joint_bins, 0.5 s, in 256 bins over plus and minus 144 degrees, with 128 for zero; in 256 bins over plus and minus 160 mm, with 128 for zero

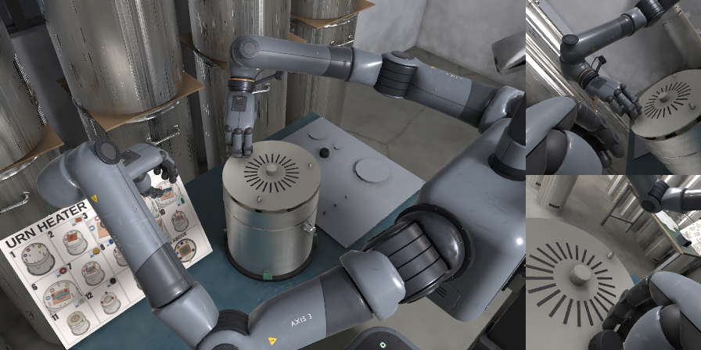R joints 89 15 -58 52 115 -91 -75, 571 114 289, 1 1 -100, -66 75 1, 29, tips 17 21 123, 25 66 125, 6 66 125, -13 40 66. L joints 25 62 17 92 115 -99 -48, 523 368 372, 10 -33 -94, -26 90 -34, 20, tips 17 -29 123, 25 -65 125, 6 -65 124, -14 -66 121. Torso joints 628. Base. Camera -51 624 991, 52 -48 -70, -67 -74 0

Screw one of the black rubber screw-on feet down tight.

131 123 129 118 127 122 118 29 128 137 126 128 127 128 128 127 127 128 128 124 128 128 128 128 128 128 128 53 128 128 128 128 128 128 128 128 128 128 128 128 128 128 128 128
